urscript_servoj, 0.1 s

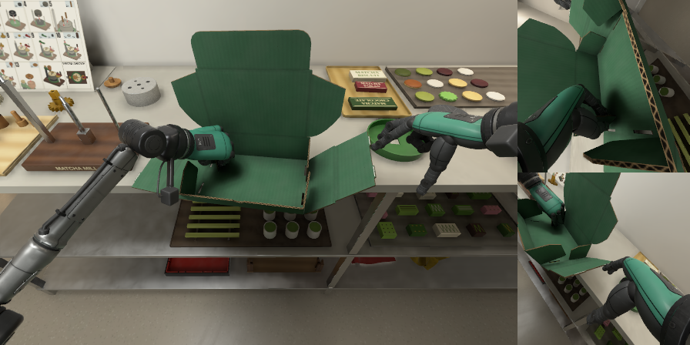R joints 6 58 11 128 72 -71 6, 443 -258 980, 7 17 -98, 89 43 14, 95, tips 15 -8 124, 24 102 126, 6 102 125, -10 40 67, -21 39 60. L joints 33 32 -31 104 51 -59 -51, 557 93 873, 50 3 -86, -23 97 -10, 0, tips 7 -32 124, 20 -45 123, 7 -45 121, -10 -44 55, -22 -42 51. Torso joints 253. Base. Head 0 41. Camera 131 -1 1304, 67 0 -74, 0 -100 0
servoj([0.1041, 1.0119, 0.1838, 2.2281, 1.2488, -1.2365, 0.1001]) # right
rq_move(3) # right
set_thumb([0.015, -0.008, 0.124]) # right
set_index([0.024, 0.102, 0.126]) # right
set_middle([0.006, 0.102, 0.125]) # right
set_ring([-0.010, 0.040, 0.067]) # right
set_little([-0.021, 0.039, 0.060]) # right
servoj([0.5758, 0.5501, -0.5398, 1.8158, 0.8905, -1.0260, -0.8883]) # left
rq_move(255) # left
set_thumb([0.007, -0.032, 0.124]) # left
set_index([0.020, -0.045, 0.123]) # left
set_middle([0.007, -0.045, 0.121]) # left
set_ring([-0.010, -0.044, 0.055]) # left
set_little([-0.022, -0.042, 0.051]) # left
set_torso([0.253])
set_base([0.000, 0.000, 0.0000])
set_head([-0.0008, 0.7224])

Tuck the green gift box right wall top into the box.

servoj([0.3790, 1.0638, -0.0316, 2.2653, 1.2106, -1.2812, 0.1512]) # right
rq_move(2) # right
set_index([0.024, 0.102, 0.125]) # right
set_middle([0.007, 0.102, 0.125]) # right
set_ring([-0.010, 0.040, 0.066]) # right
servoj([0.5817, 0.5385, -0.5585, 1.7844, 0.8864, -1.0294, -0.8963]) # left
set_thumb([0.019, -0.067, 0.110]) # left
set_index([0.019, -0.034, 0.118]) # left
set_middle([0.005, -0.037, 0.117]) # left
set_little([-0.021, -0.041, 0.052]) # left
